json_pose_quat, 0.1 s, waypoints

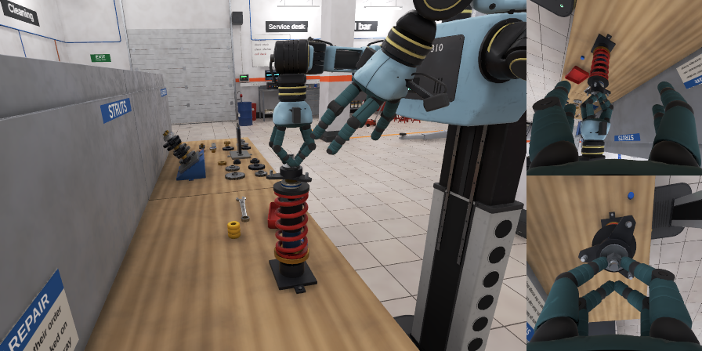R 489 55 1080, 0 0 -100, -99 13 0, 13, tips 19 -15 130, 19 15 131, -19 6 127, -19 -6 127. L 448 235 1171, 26 -46 -85, 86 50 0, 112, tips 19 66 131, 19 -66 131, -19 -66 131, -19 66 131. Base. Camera 696 687 1264, -20 -93 -31, -97 22 -3
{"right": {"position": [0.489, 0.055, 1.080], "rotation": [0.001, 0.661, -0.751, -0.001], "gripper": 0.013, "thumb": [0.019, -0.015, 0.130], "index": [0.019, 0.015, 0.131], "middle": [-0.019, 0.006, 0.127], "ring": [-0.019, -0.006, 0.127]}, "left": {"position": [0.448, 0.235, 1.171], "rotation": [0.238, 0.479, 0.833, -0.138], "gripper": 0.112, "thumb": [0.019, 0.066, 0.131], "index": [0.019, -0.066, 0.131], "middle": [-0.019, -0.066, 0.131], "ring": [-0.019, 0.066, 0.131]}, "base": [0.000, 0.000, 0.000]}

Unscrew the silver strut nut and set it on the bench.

{"right": {"position": [0.482, 0.054, 1.080], "rotation": [0.000, 0.789, -0.615, 0.000], "gripper": 0.000, "thumb": [0.019, 0.000, 0.124], "index": [0.019, -0.008, 0.120], "middle": [-0.019, -0.005, 0.121], "ring": [-0.019, 0.005, 0.122]}, "left": {"position": [0.449, 0.234, 1.171]}}
